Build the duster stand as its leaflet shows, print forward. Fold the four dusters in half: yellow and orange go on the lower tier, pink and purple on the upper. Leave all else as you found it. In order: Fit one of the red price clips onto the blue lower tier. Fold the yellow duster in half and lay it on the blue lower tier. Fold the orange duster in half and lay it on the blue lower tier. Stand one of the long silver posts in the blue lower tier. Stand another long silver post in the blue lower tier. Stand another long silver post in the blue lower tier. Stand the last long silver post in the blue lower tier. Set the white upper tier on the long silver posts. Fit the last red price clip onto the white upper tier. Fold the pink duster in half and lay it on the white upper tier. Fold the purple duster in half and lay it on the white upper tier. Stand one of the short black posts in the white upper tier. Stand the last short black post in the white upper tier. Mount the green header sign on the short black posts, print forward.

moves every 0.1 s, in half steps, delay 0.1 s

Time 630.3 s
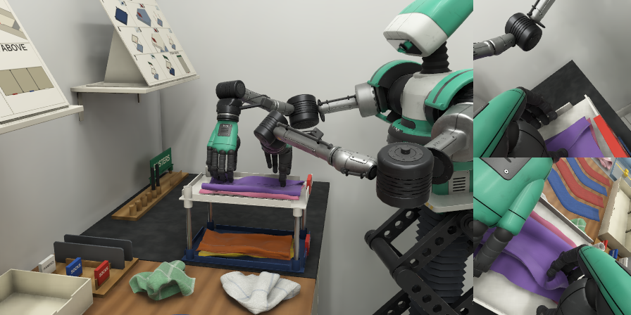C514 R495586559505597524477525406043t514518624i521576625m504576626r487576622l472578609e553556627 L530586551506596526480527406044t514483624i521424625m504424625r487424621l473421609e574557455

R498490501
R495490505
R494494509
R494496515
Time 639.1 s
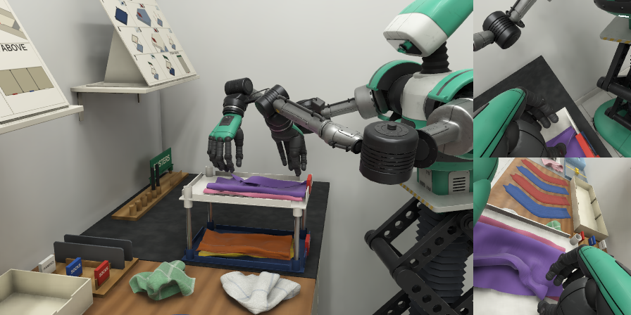C514 R497582561514599497449505414031t515524625i521570626m504569625r487571621l472573609e558561638 L540580547517599496470501405030t515476624i521430625m504430625r487429621l472427609e568548460

R500498500499500502500
R501498498501502504500 L501498498499498502500
R502500499503506505500 L502500499
R504500499504508507500 L502500499501496504500
R504500501506508510500 L504504499503496505500
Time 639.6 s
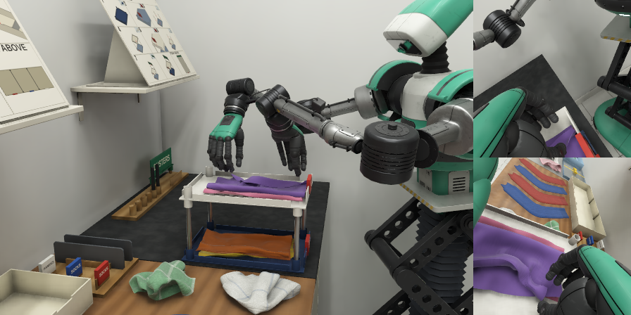C514 R497582560512599498447504415031t515524625i521570626m504570625r487571621l472573609e558562638 L540580547516599496470501404030t515476624i521430625m504430625r487429621l472427609e568548459

R502502501505510512500 L505504497502494507500
R502504501505510512500 L505506497502494507500
R502504499505510512500 L503506497502494507500
R504504499506512510500 L502508499500494506500
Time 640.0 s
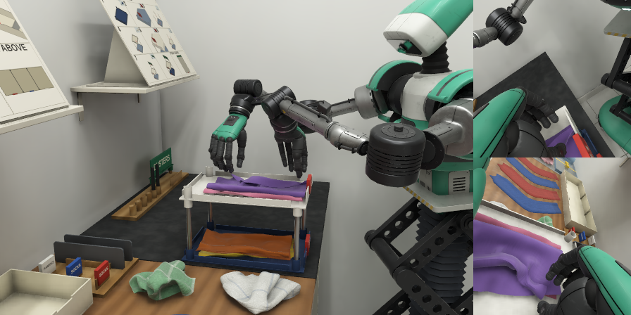C514 R498582561504600501442503419031t515524625i521570626m504570625r487571621l472573609e559562641 L540581546512599498474501403030t515476624i521430625m504430625r487429621l472427609e570548456

R502506499506512510500 L502510499500494506500
R502508499507512512500 L504514499501496504500
R502510499505510512500 L502516499501498502500
R502512499504506509500 L502518499
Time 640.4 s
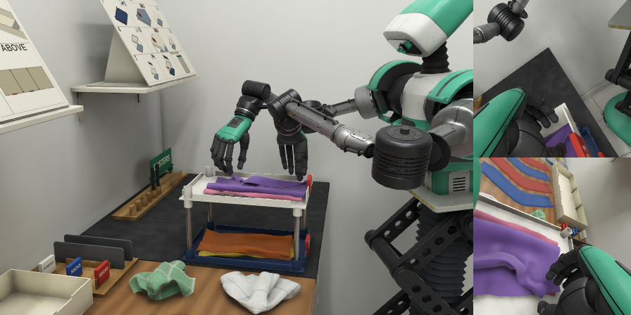C514 R498583561497600505435502424031t515524625i521570626m504570625r487571621l472573609e560563642 L540583546508600499478501402030t515476624i521430625m504430625r487429621l472427609e572549454

R502516501 L502518501
R500520500501502502500 L502514501
R500520500 L500510500
L500506500
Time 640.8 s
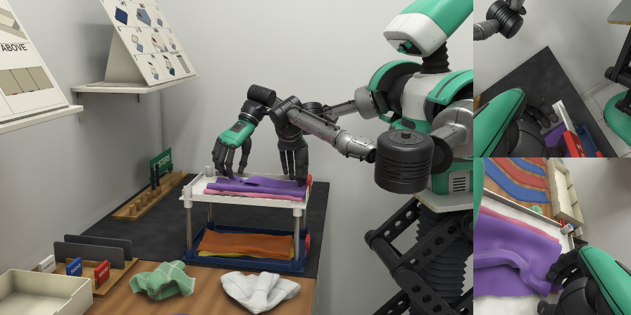C514 R498587561492599507432500426031t515524625i521570626m504570625r487571621l472573609e561564643 L541586546507600499478501402030t515476624i521430625m504430625r487429621l472427609e573551454

hold
hold
hold
R500500500t500506500i500494500m500495500r500495500l500495500 Lt500496500i500504500m500505500r500504500l500505500
hold
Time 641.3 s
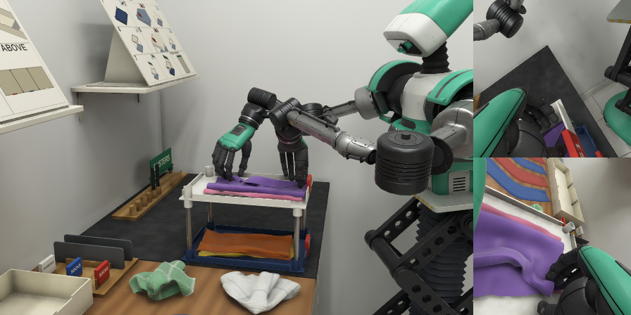C514 R498588561492599507432500427031t515524625i521570626m504570625r487570621l472572609e561565643 L541587546507600499478501402030t515476624i521431625m504430625r487429621l472427609e573551454

Rt500506500i500494500m500495500r500495500l501495500 Li500504500m500505500r500504500l500505500
Rt500505500i500494500m500495500r500495500l501494500 Lt500497500i500504500m500505500r500504500l500505500
Rt500505500i500494500m500495500r500495500 Lt500497500i500504500m500505500r500504500l500505500
Rt500505500i500494500m500495500r500495500l500495500 Li500504500m500505500r500504500l500505500
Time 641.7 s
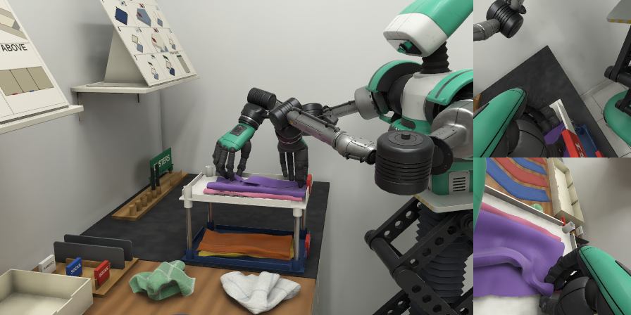C514 R498588561492599507432500427016t515532625i521562626m504563625r487563622l473565609e561565643 L541587546507600499478501402019t515471624i521436625m504437625r487435621l472435609e573551454

Rt500505500i500494500m500495500r500495500l500495500 Lt500497500i500504500m500505500r500504500l500505500
Rt500505500i500494500m500495500r500495500l500495500 Lt500497500i500504500m500505500r500504500l500505500
Rt500506500i500493500m500495500r500495500l500495500 Lt500497500i500504500m500505500r500504500l500505500
Rt500506500i500493499m500495500r500495500l500495500 Lt500496500i500505500m500505500r500505500l501505500
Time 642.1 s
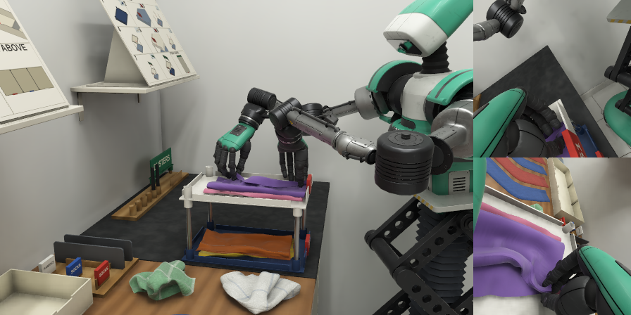C514 R498588561492599507432500427003t515537625i521554626m504556625r487557622l473559609e561565643 L541587546507600499478501402010t515468624i521441625m504444625r487440621l472441609e573551454

Rt500506500i500493498m500495500r500495500l500495500 Li500505500m500505500r500505500l501505500
Rt500507499m500495500r500495500l500494500 Lt500496500i500505500m500505500r500505500l500505500
Ri500496499m500495500r500495500l500494500 Lt500496500i500505500m500506500r500505500l500505500
Rt501507497i499495498m500499499r500495500 Lt500495500i500506499r500505500l500505500
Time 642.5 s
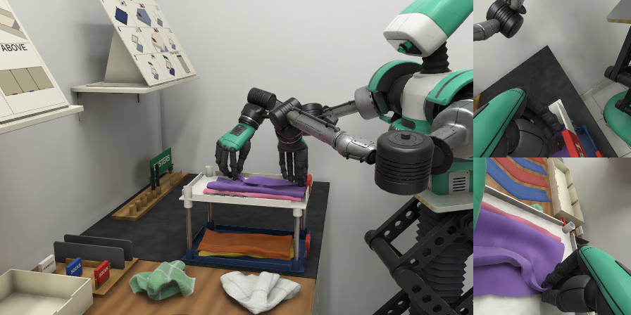C514 R498588561492599507432500427000t515540626i522553626m504550626r487551622l472552610e561565643 L541587546507600499478501402002t516464624i521446626m504449626r487446621l472447609e573551454

Rt501515494i498490496m500498498 Lt499494500i500506499r500505500
Rt502523491i498486494m501496497 Lt499493500i500506499r500505500
Rt503524491i498485494 Lt500489497i499505498m501505497
Lt501481493i498510496m501507496
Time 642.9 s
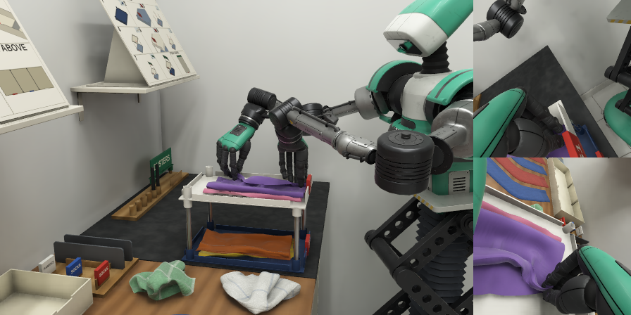C514 R498588561492599507432500427000t514543625i521552626m504549624r487547622l472549609e561565643 L541587546507600499478501402000t515464626i522449626m503450627r487452622l472451609e573551454

Lt502475490i498513495m501509495
hold
hold
hold
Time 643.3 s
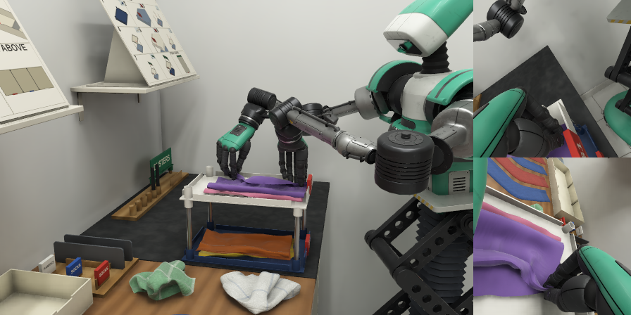C514 R498588561492599507432500427000t513543625i519553626m505549624r487547622l472549609e561565643 L541587546507600499478501402000t516462625i521451625m503451626r487453622l472451609e573551454

hold
Li498511495
hold
hold
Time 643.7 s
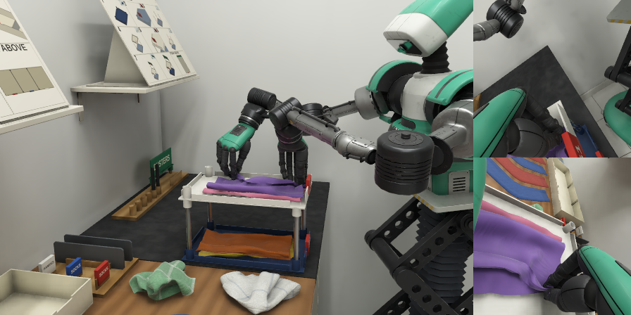C514 R498588561492599507432500427000t513543625i519553626m505549624r487547622l472549609e561565643 L541587546507600499478501402000t514459624i521451625m504452626r487453622l472451609e573551454

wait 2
Lm501507496
Lt502488495i500505498m501500498r500494501l499494501
Lt501505499i501490501m500488500r500483502l498485501
Lt501516500i500482501m500481500r499481501l499478501
Lt501520501i500481500m500484499r500481500l501485499
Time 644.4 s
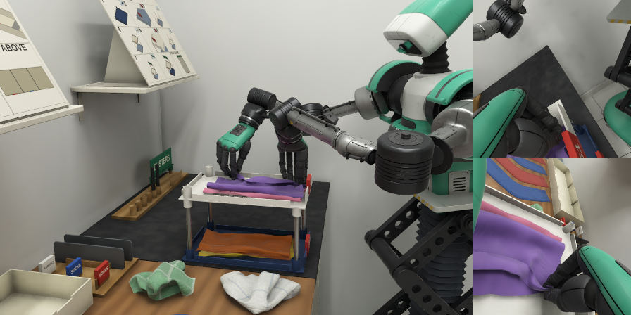C514 R498588561492599507432500427000t513543625i519553626m505549624r487547622l472549609e561565643 L541587546507600499478501402000t514458623i521448626m504448626r487447623l471445610e573551454

Lt500514501i500487499m500489499r501492498
Li500495499m500495500r501496499l501496499
hold
hold
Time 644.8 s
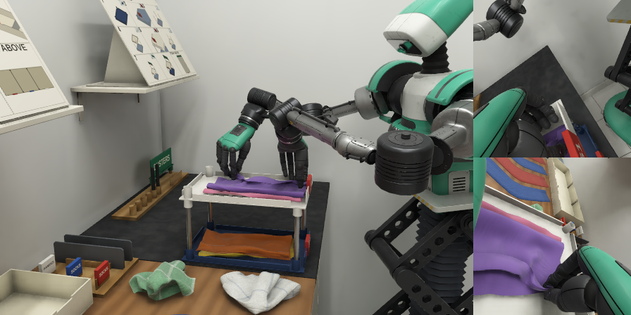C514 R498588561492599507432500427000t513543625i519553626m505549624r487547622l472549609e561565643 L541587546507600499478501402031t515476624i521430625m504431625r487430622l472430609e573551454

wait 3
L500496500
L500492500
L498486499
L498484501
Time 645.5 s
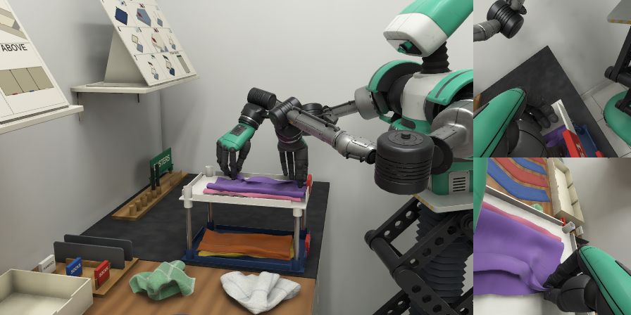C514 R498588561492599507432500427000t513543625i519553626m505549624r487547622l472549609e561565643 L541587546507600499478501402032t515477624i521430625m504430625r487430622l472428609e573551454

L498482501
L498482501
L498484499
L500488500
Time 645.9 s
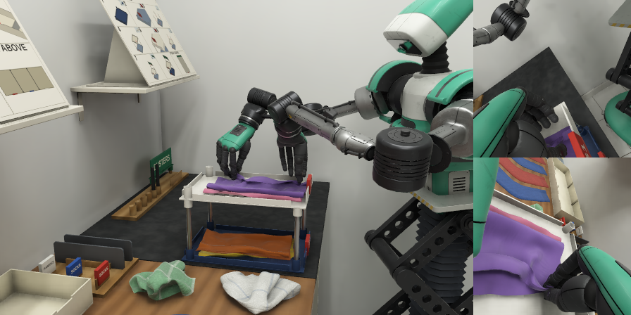C514 R498588561492599507432500427000t513543625i519553626m505549624r487547622l472549609e561565643 L540583546507600499478501402032t515477624i521430625m504430625r487430622l472428609e572550454

hold
hold
hold
R500494500
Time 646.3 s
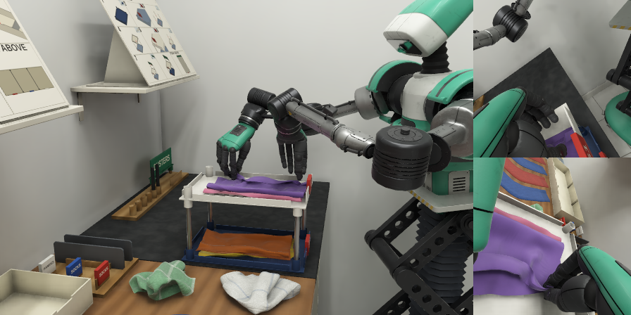C514 R498588561492599507432500427000t513543625i519553626m505549624r487547622l472549609e561565643 L540582546507600499478501402032t515477624i521430625m504430625r487430622l472428609e572549454

R498486499
R496478499
R495476497
R493478496501494498500
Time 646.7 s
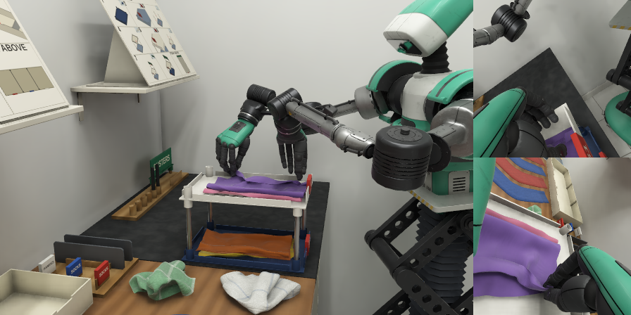C514 R497585560492599507432500427000t513543625i519553626m505549624r487547622l472549609e561564642 L540582546507600499478501402032t515477624i521430625m504430625r487430622l472428609e572549454

R491480494499490498500
R489482493499486498500
R488484493497482497500
R486486490497480497500
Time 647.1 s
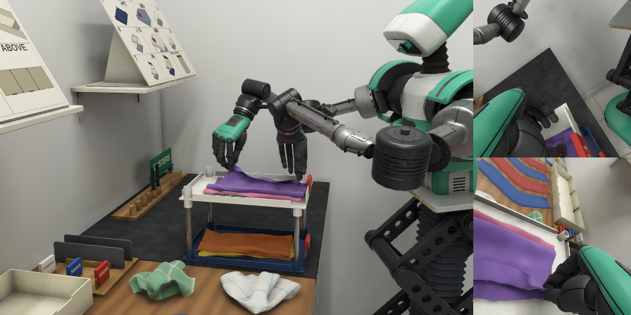C514 R495582559493600506438501421000t513543625i519553626m505549624r487547622l472549609e559562640 L540582546507600499478501402032t515477624i521430625m504430625r487430622l472428609e572549454

R488488491497482497500
R488488491499482498500
R490488491499482498500
R490486491496482499500
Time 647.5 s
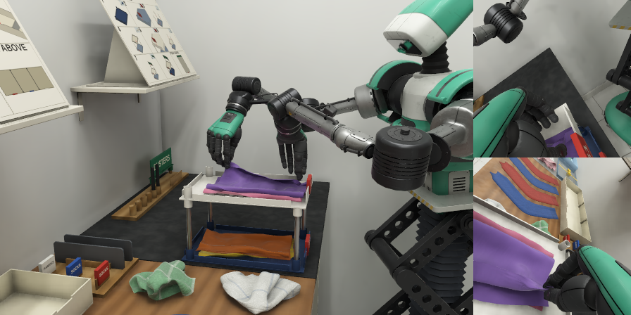C514 R493579557495600503449500414000t513543625i519553626m505549625r487547622l472549609e557560637 L540582546507600499478501402032t515477624i521430625m504430625r487430622l472428609e572549454

R492484492492482500500
R492484492490484499500
R491484494490484499500
R491484494490484499500
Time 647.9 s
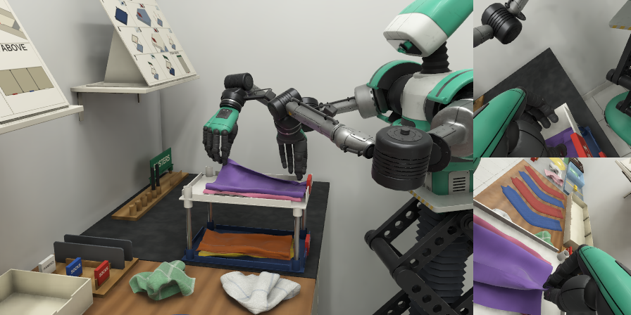C514 R491576555495600497460496408000t513543625i519552626m505549625r487547622l472549609e556559634 L540582546507600499478501402032t515477624i521430625m504430625r487430622l472428609e572549454

R493484494492484500500
R493486494492486500500
R495486495492488500500e494490492
R495488495494488500500
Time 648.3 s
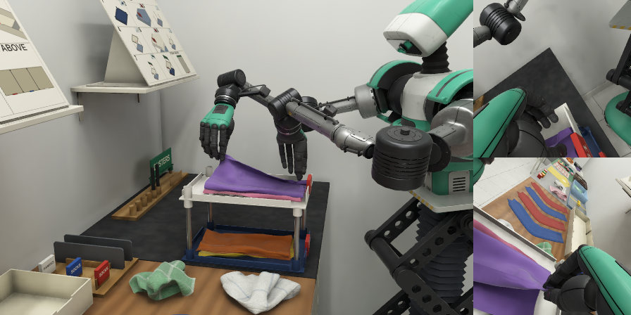C514 R489573553496599490470490405000t512543625i519552626m505549625r487547622l472549609e555559632 L540582546507600499478501402032t515477624i521430625m504430625r487430622l472428609e572549454

R497490497496490501500
R499494498496494499500
R498496499498496499500
R500498500498498499500
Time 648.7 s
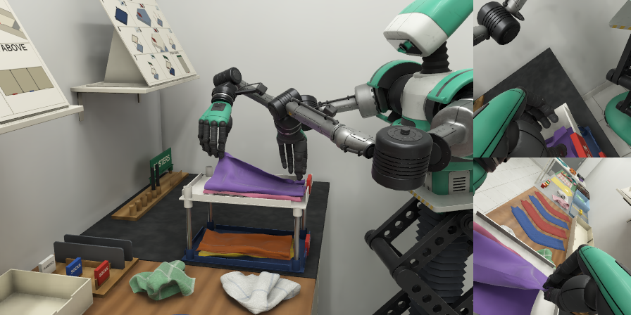C514 R488571553497599487476487404000t512543625i519552626m505549625r487547622l472549609e554557630 L540582546507600499478501402032t515477624i521430625m504430625r487430622l472428609e572549454

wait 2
R500498500
hold
L500500500
L500502500499500502500
L500506500
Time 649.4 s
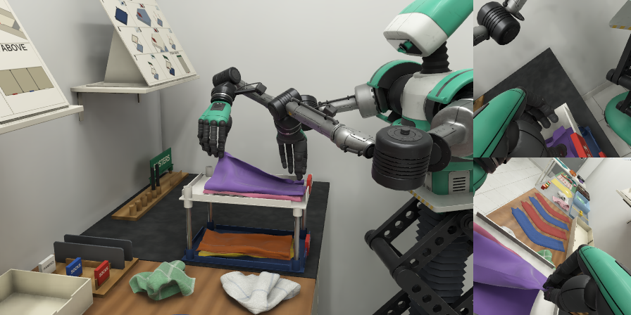C514 R488571553497599486476486404000t512543625i519552626m505549625r487547622l472549609e554557630 L540582546507600499478501402032t515477624i521430625m504430625r487430622l472428609e572549454

L499512502497500503500
L499514502497500505500
L501516502497500505500
L500516500497500503500e500494500
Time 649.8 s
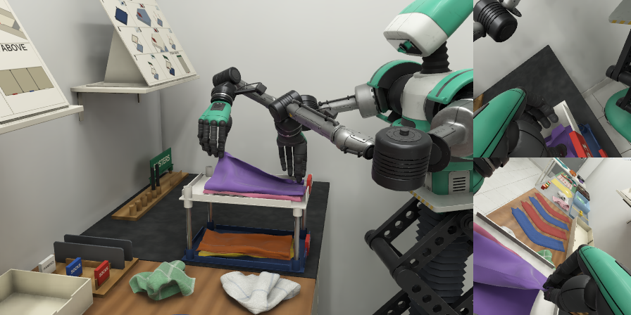C514 R488571553497599486476486404000t512543625i519552626m505549625r487547622l472549609e554557630 L540584546505600498478499402032t515477624i521430625m504430625r487430622l472428609e572549455

L500512500497500503500e498494501
L500506500
hold
hold
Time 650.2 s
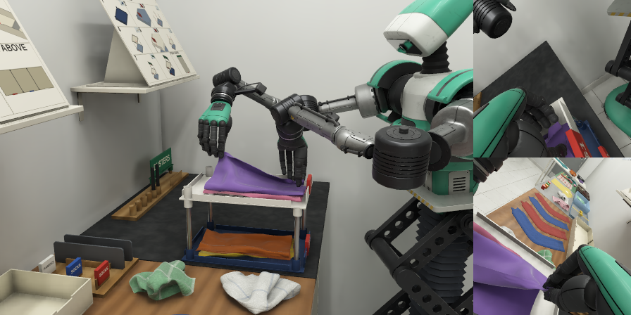C514 R488571553497599486476486404000t512543625i519552626m505549625r487547622l472549609e554557630 L540587546503600496478496403032t515477624i521430625m504430625r487430622l472428609e572549454

hold
L500500500
Lt500497500i500503500m500503500r500502500l500503500
L501500502t500494499i500502500m500502500r500505500l500506500
L503500505t501486497i500506499m501504499r500506500
L502498507t502480494i500509497m501505498r500505500l501504500
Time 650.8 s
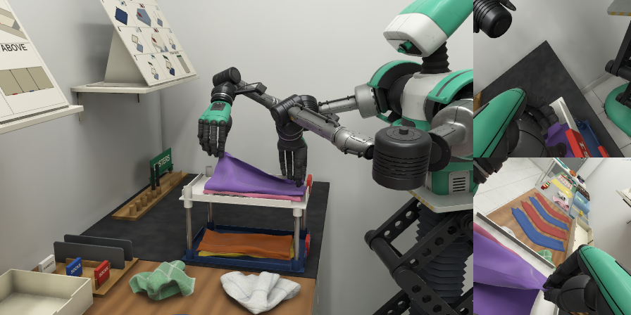C514 R488571553497599486476486404000t512543625i519552626m505549625r487547622l472549609e554557630 L540587546503600496478496402027t515474624i521432625m504432625r487432622l472430609e572549455

L502498507i500509498m500505498l501503500
Lt501490497i500506499m500504499r500502500l500503500
L503500505t500500501i500501500m500502500r500502500
L503500505t498511506i500497503m500501502r500503500l500503500
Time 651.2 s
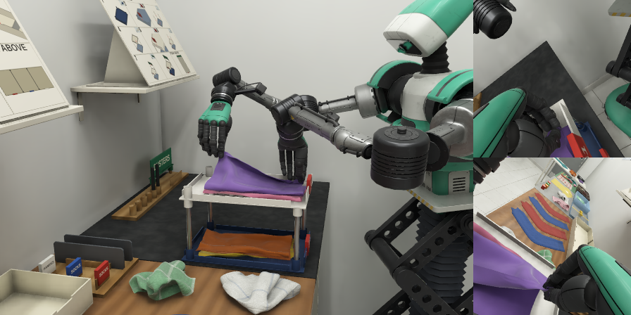C514 R488571553497599486476486404000t512543625i519552626m505549625r487547622l472549609e554557630 L540587548503600496478496403001t517455619i521441623m504437623r487437622l473435609e571549455

L502500507t498510505i500498502m500501502r500505500l500504500
Lt499505503i500501501m500503501l500504500
L503500505t500497501i500505500m500505500r500506500l500505500
L503498505m500505500r500506500l500505500
